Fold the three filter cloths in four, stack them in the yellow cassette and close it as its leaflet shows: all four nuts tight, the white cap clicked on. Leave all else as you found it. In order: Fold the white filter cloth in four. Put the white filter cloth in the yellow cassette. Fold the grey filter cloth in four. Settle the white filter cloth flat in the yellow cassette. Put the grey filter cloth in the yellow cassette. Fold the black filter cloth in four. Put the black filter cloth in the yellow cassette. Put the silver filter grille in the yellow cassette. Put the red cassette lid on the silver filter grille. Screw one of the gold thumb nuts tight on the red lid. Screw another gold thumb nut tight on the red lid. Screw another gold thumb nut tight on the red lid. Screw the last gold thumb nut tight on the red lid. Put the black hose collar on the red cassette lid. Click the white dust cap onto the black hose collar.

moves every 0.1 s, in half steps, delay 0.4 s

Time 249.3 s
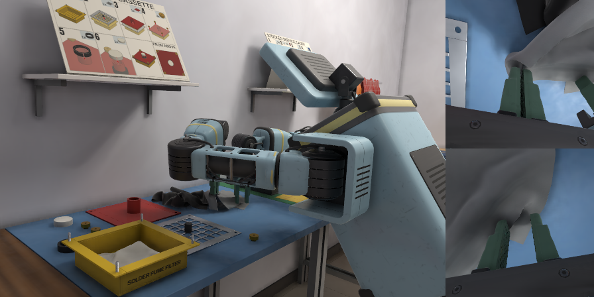C509 R521601575500600500595500531027e589546609 L497589556500600500567500574002e478546482

R500502494499482501500
R500506497500482500500
R500508497501484499500
R500508497500486500500
R500508497500488500500
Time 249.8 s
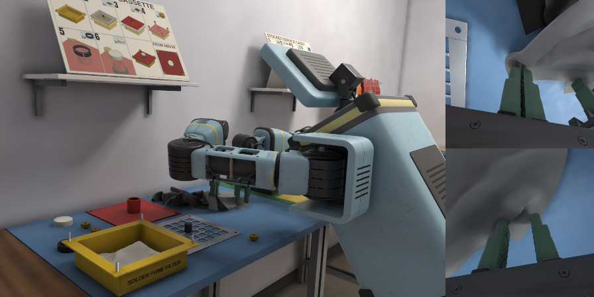C509 R521601573499600500589501545027e590547609 L497589556500600500567500574002e478546482

R501506499499492499500
R501504499499494499500
hold
R500500500500500500497
R500500500500500500496
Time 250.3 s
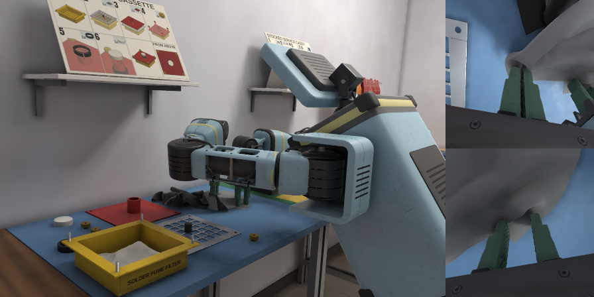C509 R521603573500600500582500557027e589548609 L497589556500600500567500574002e478546482

hold
R500500500500500500503
hold
hold
R500502500
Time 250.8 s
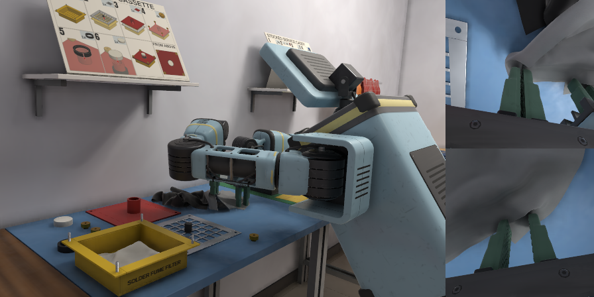C509 R521603573500600500581500558023e589548609 L497589556500600500567500574002e478546482

R500504500
R500506500
R500506500
R500506500
hold
hold
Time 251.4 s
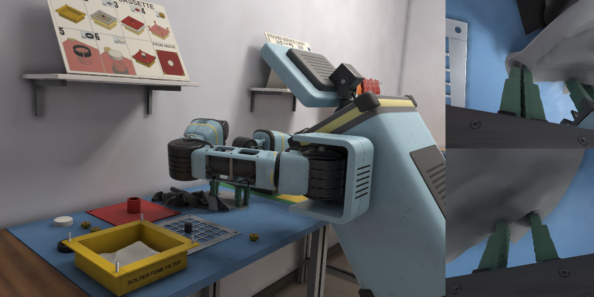C509 R521604573500600500581500558026e589548609 L497589556500600500567500574002e478546482

hold
hold
hold
R500506500500500500497
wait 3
R501506501501500499497
hold
R501506501500500497497
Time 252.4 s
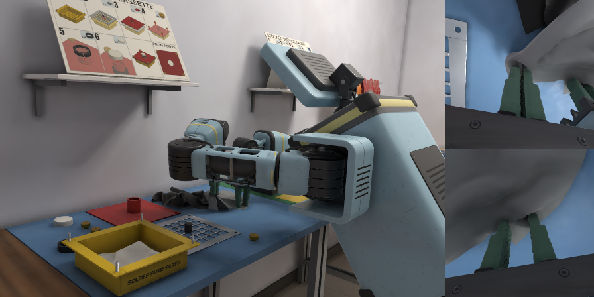C509 R521604572499600500581501558023e589548609 L497589556500600500567500574002e478546482

hold
hold
hold
R501508501501500499497
R501508501501500499509
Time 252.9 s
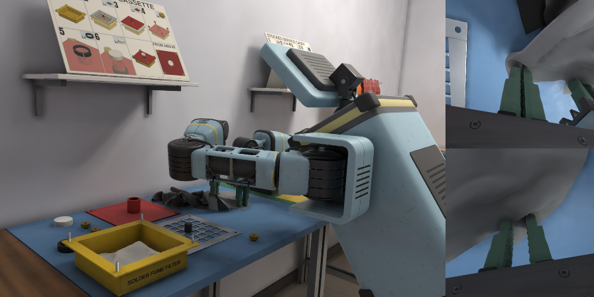C509 R521604572499600500581501558017e589548609 L497589556501600500567499574002e478546482

R504506502500500497497
hold
R501508501
hold
R501506501501500499497
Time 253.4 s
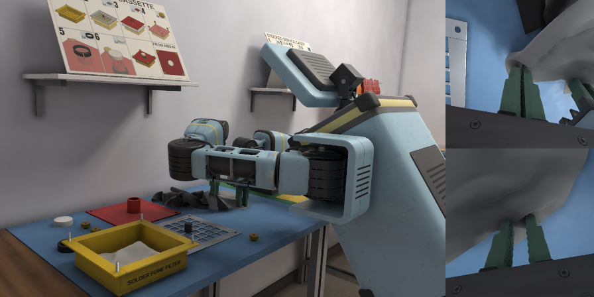C509 R521604572499600500581501558012e589548609 L497589556501600500567499574002e478546482

hold
R504508502500500497497
hold
R501506501500500500505
R501506501
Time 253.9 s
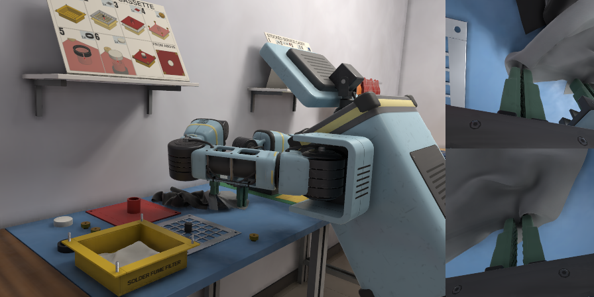C509 R521604572499600500581501558008e589548609 L497589556501600500567499574002e478546482

R501506501500500497495
hold
R503508500
hold
R501506501
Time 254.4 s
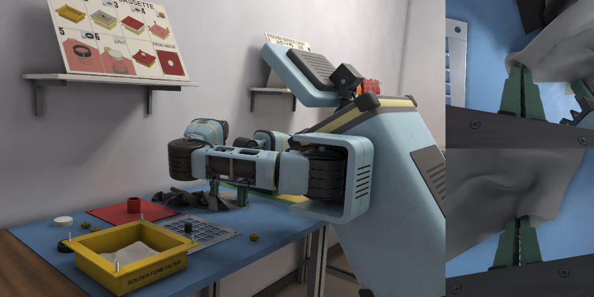C509 R521604573499600500581501558002e589548609 L497589556501600500567500574002e478546482

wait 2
R504504502
R506500500500498500500 L501500499
R506494500500494500500 L504498496
R507490502501492499500 L505498493
R508484500500490497500 L506498492
R511482501499488499500 L509500492499500501500
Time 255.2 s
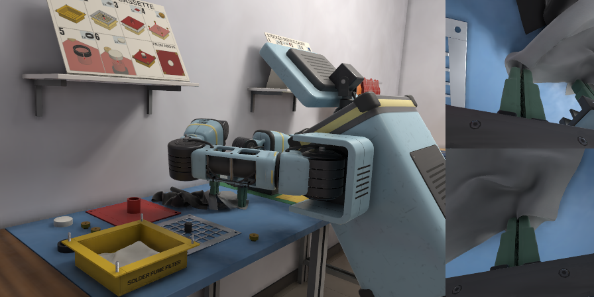C509 R521604573500600500581500559001e589548609 L497589556501600500567499574002e478546482

R510482502500488500500 L509500492
R508484500500488500500 L509500492
R507486496500486500500 L509500492
R509488495500486500500 L509500492
R507490496500488500500 L510500491
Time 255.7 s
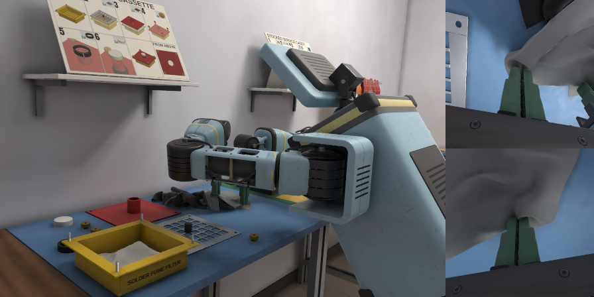C509 R524600573500600500575500566001e591546610 L499589555500600500567500574002e478546481

R509490498500488500500 L510500491
R509490498500488500500 L509500492
R507492496500488500500 L509500492
R507492496501488499500 L509500492
R509492495500486497500 L510500493
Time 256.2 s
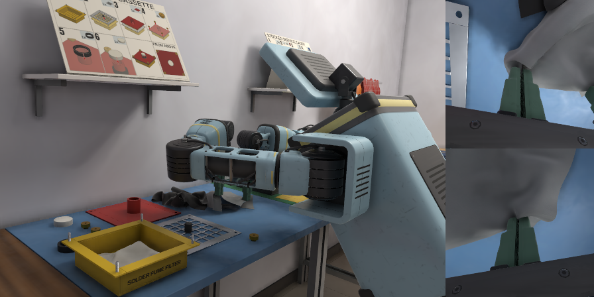C509 R526597572500600500567500574001e592545611 L501589552500600500567500574002e477546479

R509490495499486499500 L510500493
R507492496500488500500 L509500492
R507492496500488500500 L510500491
R507490496500488500500 L510500491
R507492496500490500500 L507500493
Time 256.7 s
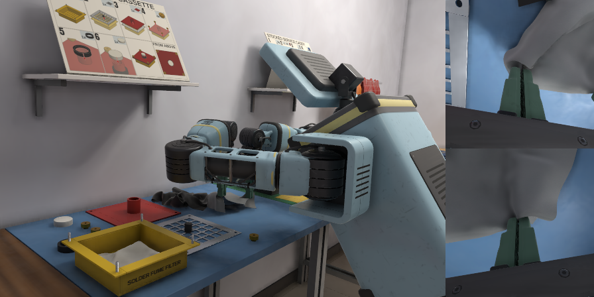C509 R528595571501600500558500582001e593543612 L504589550500600500567500574002e477546478

R506494497500490500500 L506500495
R504496499500492500500 L504500496
R504496499500496500500 L503500497
R501498499
hold
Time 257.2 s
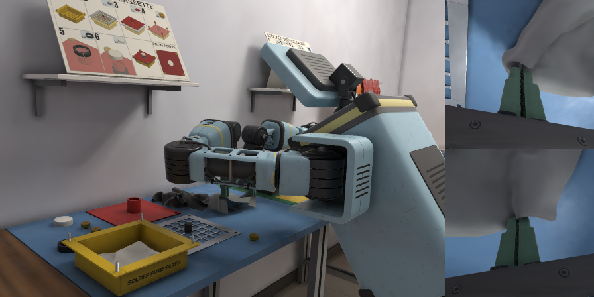C509 R530593570500600500549500587001e594543612 L506589548500600500567500574002e477547477

hold
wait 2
R500502503500502500510
R500504503500506500507
R498506504500508500505
R498506504500510500500
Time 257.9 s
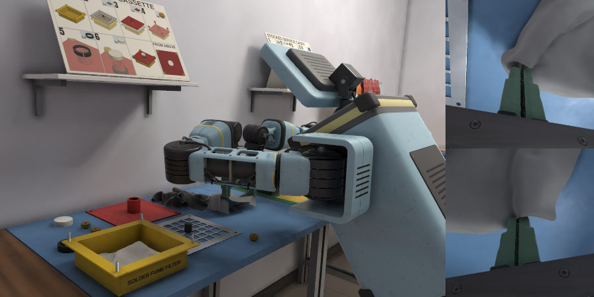C509 R530592570500600500547500588001e594542612 L507589548500600500567500574002e477547477

R498508504500512500509
R498508504500514500500
R498508504499514501506
R498506504499512501500
R498508504500512500507
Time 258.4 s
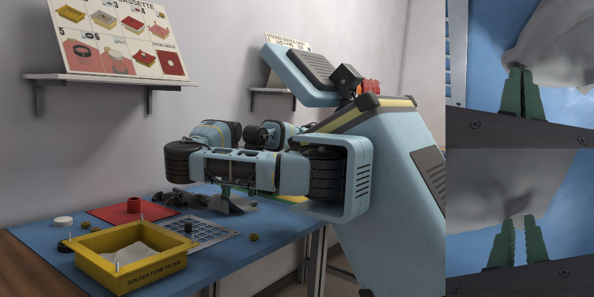C509 R530593570500600500552500585019e594543613 L507589548500600500567500574002e477547477

R498508504500512500500
R498510504500512500500
R497510506500514500500
R498512504500514500500
R498512504500512500500
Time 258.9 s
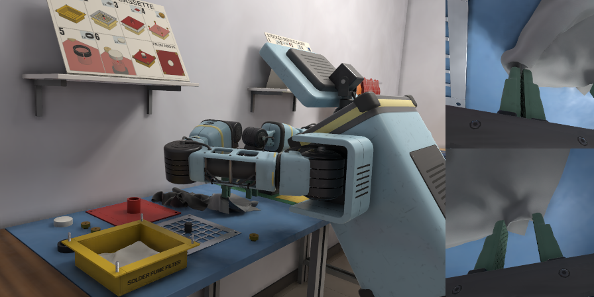C509 R530595572500600500562500578032e595544613 L507589548500600500567500574002e477547477

R498512504500512500500
R498514504500512500500
R498516504500512500500
R500516503500508500500
R500518500500504500500
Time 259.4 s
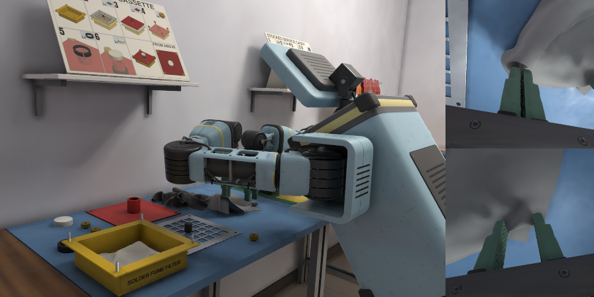C509 R529598573500600499571500570032e595546613 L507589548500600500567500574002e477547477

R500516500
R499512499
R500506500
R500502500
hold
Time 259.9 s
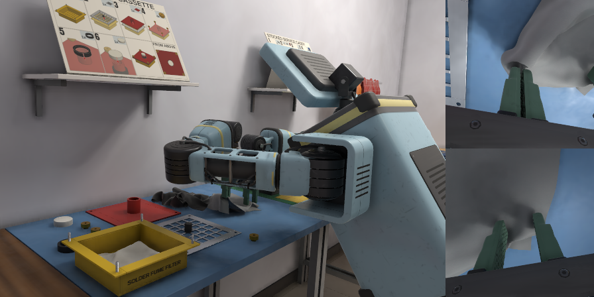C509 R529603573500600499577500564032e595548613 L507589548500600500567500574002e477547477

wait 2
R500504500
R500506500
R500508500
R500508500
hold
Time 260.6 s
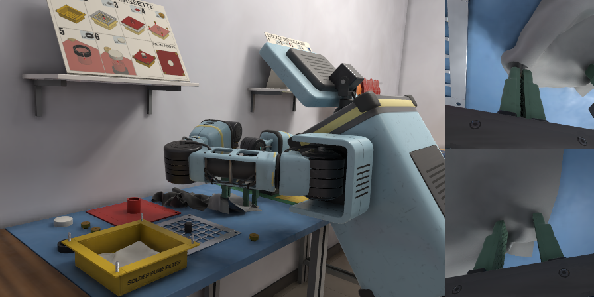C509 R529604574500600499576500564032e595549613 L507589548500600500567500574002e477547477

L500500500
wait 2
L501502501
L503506503
L504510504
L504512507
L504512507
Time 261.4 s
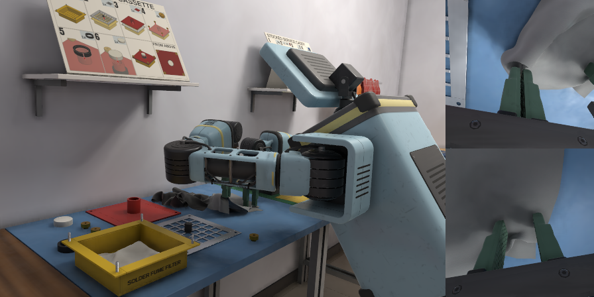C509 R529604573500600500576500564032e595549613 L507589548500600500567500574002e477547477

L504512507e501498504
L505510506
L504508504
hold
hold
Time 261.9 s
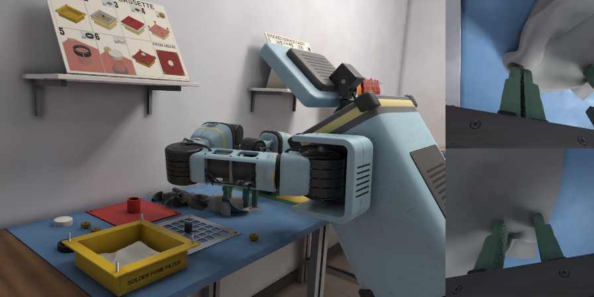C509 R529604573500600500576500564032e595549613 L508592549500600500567500574002e477548479

hold
R500506500500500500497
hold
hold
hold
R500508500500500500497
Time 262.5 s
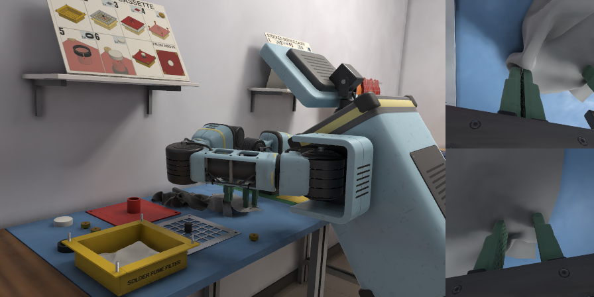C509 R529604573500600500576500564030e595549613 L509593550500600500567500574002e477548479

R500506500
R500506500500500500497
R500506500500500500490
hold
R500506500500500500509
hold
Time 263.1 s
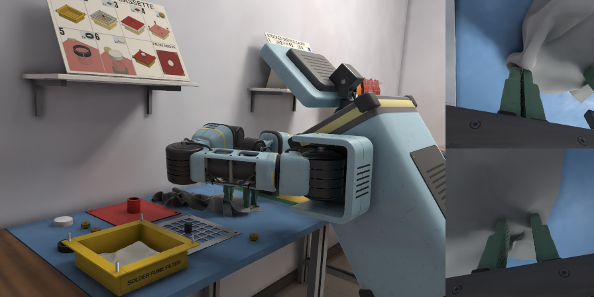C509 R529604573500600500577500564024e595549613 L509593550500600500567500574002e477548479

hold
R501506501500500500497
hold
hold
hold
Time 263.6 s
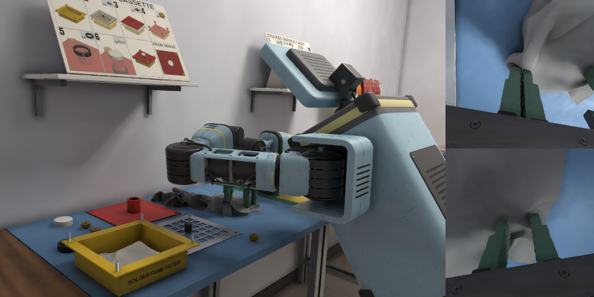C509 R529604573500600500577500564026e595549613 L509593550500600500567500574002e477548479

R501508501500500500497
R501508501500500500496
R500506500
R500506500499500499503
R500506500500500500490
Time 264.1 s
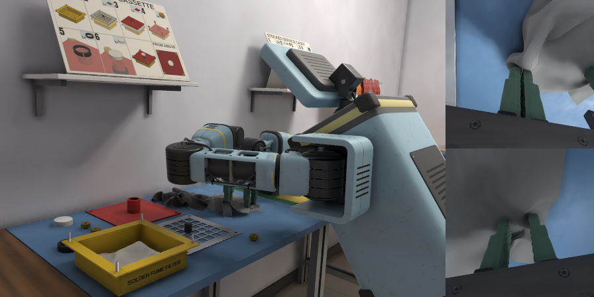C509 R529604573500600500577500564020e595549613 L509593550500600500567500574002e477548479

R500508500500500500497
hold
R501506501
R501506501500500500496
hold
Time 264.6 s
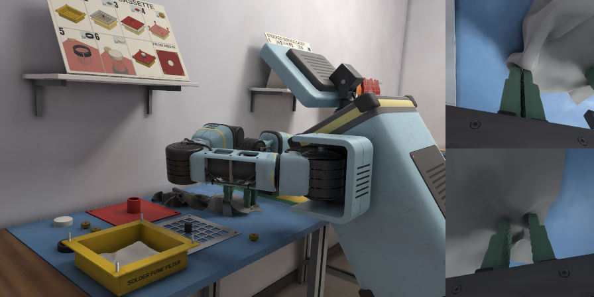C509 R529604573500600500577500564012e595549613 L509593550500600500567500574002e477548479

hold
hold
R501508501
hold
R501508501500500500496
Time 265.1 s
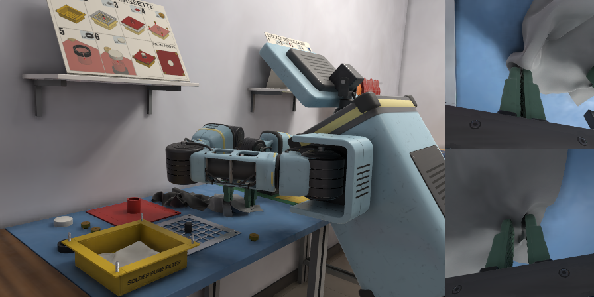C509 R529604573500600500577500564015e595549613 L509593550500600500567500574002e477548479

hold
R500506500
hold
R500508500499500499497
hold
R500506500500500500500
hold
R501506501500500500497
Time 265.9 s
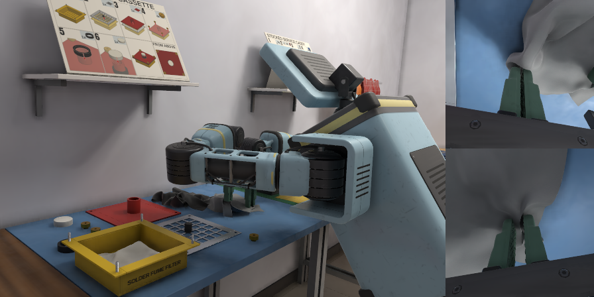C509 R529604574500600500577500564008e595549613 L509593550500600500567500574002e477548479

hold
hold
hold
R500508500
hold
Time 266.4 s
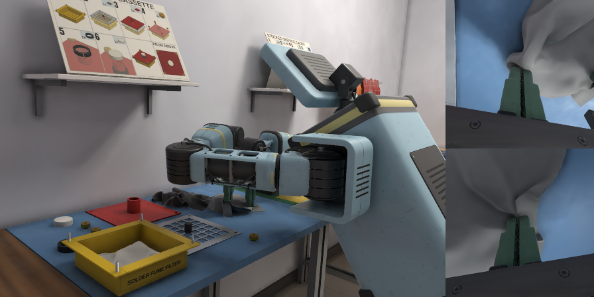C509 R529604574500600500577500564003e595549613 L509593550500600500567500574002e477548479

hold
R501506501
hold
hold
hold
hold
hold
hold
R500508500
hold
hold
R501506501
hold
hold
hold
hold
hold
hold
R500508500
hold
hold
R501506501
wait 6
R500508500
hold
hold
R501506501
hold
hold
hold
hold
hold
R500508500
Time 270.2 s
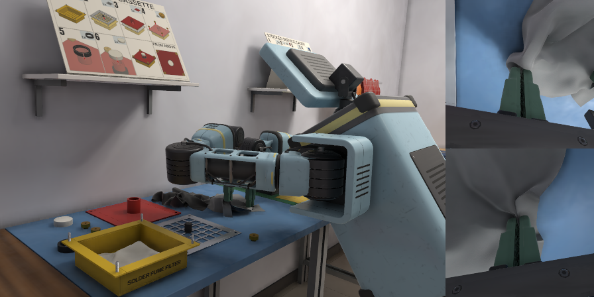C509 R529604574500600500577500564003e595549613 L509593550500600500567500574002e477548479

hold
hold
R501506501
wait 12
R500504500
hold
hold
R503504500500500500505
R504504502
R504504504500500500509
R505504506
R507506505500500500506
R507506505
R507504505500500500505
R505504506
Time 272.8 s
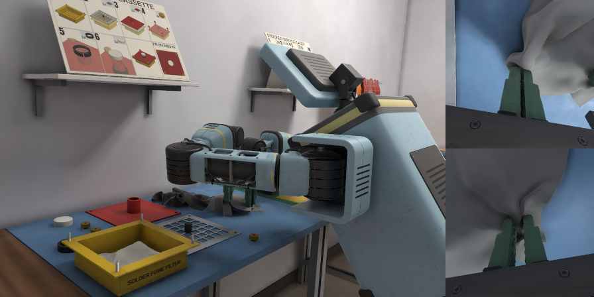C509 R529604574500600500577500564012e596549614 L509593550500600500567500574002e477548479

R505506506500500500506
R505506506
R508504506499500499506
R508504506
R505506506
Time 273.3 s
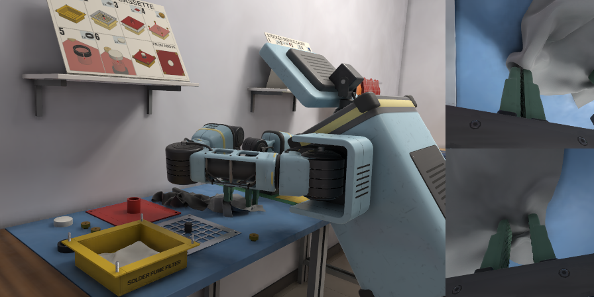C509 R530604575499600500577501564028e597549615 L509593550500600500567500574002e477548479

hold
R503504503
hold
hold
hold
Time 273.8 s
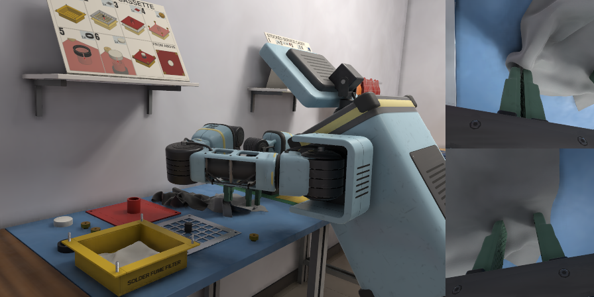C509 R532604576500600499577501564034e598550615 L509593550500600500567500574002e477548479

R500496500
R501490501501502499500
R501482501503506500500
R501476499501508501500
R505480493500512500500
R506488489500516500500
R508496488500518500500
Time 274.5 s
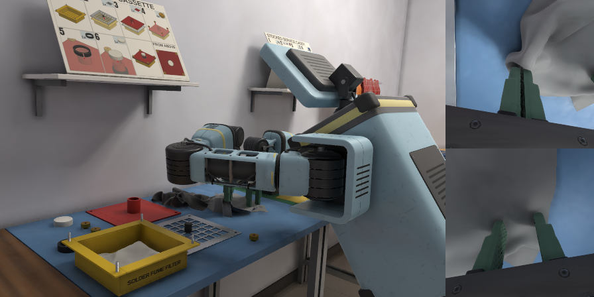C509 R532603576500600500577500563034e598548615 L508593550500600500567500574002e477548479

R508498488500518500497
R508498488500518500500
R508498488500516500500
R508498488500518500500
R508500485500518500500
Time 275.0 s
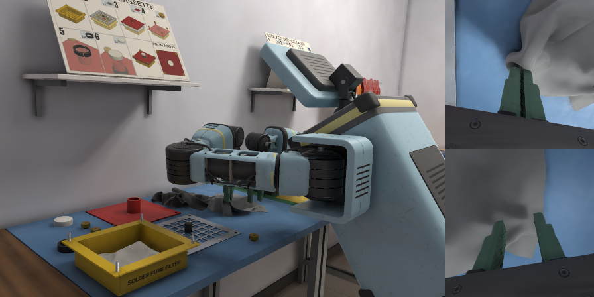C509 R533599574500600500585500552033e598547615 L508593550500600500567500574002e477548479

R508500485500518500500
R508498488500518500500
R508500488500518500500
R509502486500518500500
R508506485500518500500
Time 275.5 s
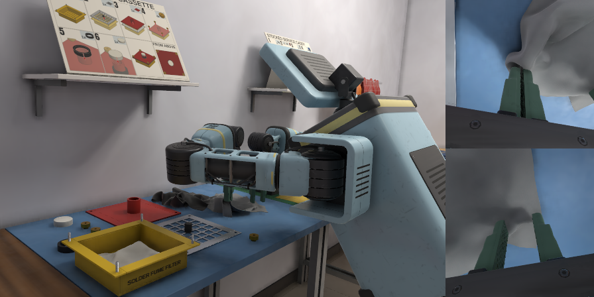C509 R536599570500600501593500538031e598547615 L509593550500600500567500574002e477548479

R506510486500516500500
R506514486500514500500
R506512489500512500500
R503508492500510500500
R503506494500508500500
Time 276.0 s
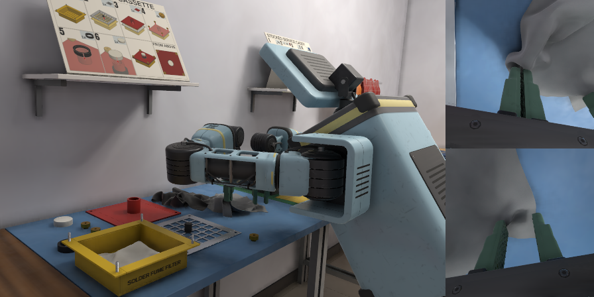C509 R538600567500600501598500521031e597548615 L509593550500600500567500574002e477548479

hold
hold
hold
R500500500500498500500
R499500499
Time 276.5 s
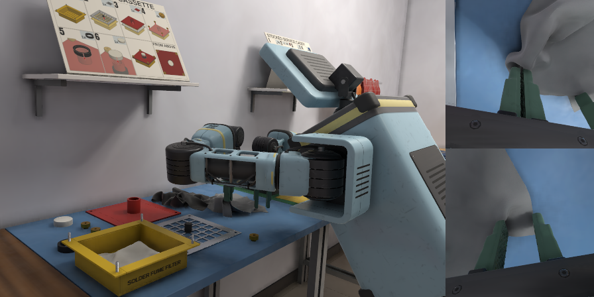C509 R539602564500600501599500512031e597549615 L508593550500600500567500574002e477548479

R500500497499496501500
R500498497499494501497
R500498497500492500500
R500498494500490500500
R499500493500490500500
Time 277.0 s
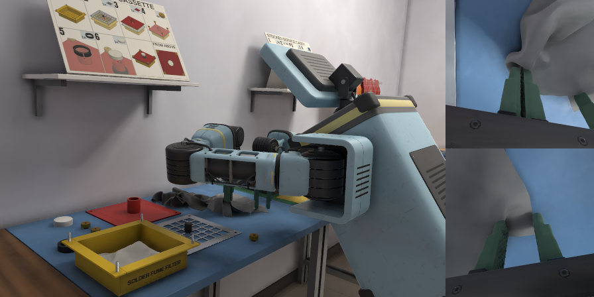C509 R539602564500600500599500513031e597549615 L508593550500600500567500574002e477548479

R500500494500490500500
R500500494500492500500
R500498494499492499500
R499500496499490499500
R500502497500490500500
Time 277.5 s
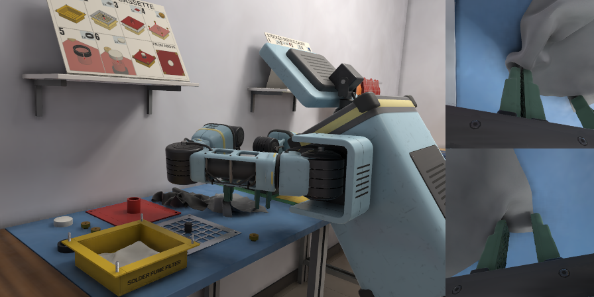C509 R539602563500600500598500522028e596549614 L508593550500600500567500574002e477548479

R500506497500492500500
R500508497500494500500
R500508497500496500500
R501506499500496500500
R500504500
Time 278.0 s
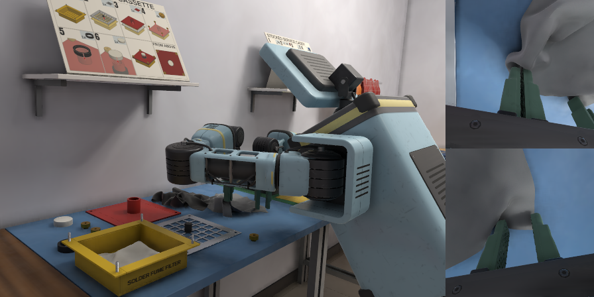C509 R539602562500600500595500530028e596549614 L509593550500600500567500574002e477548479

hold
hold
hold
hold
R500504500
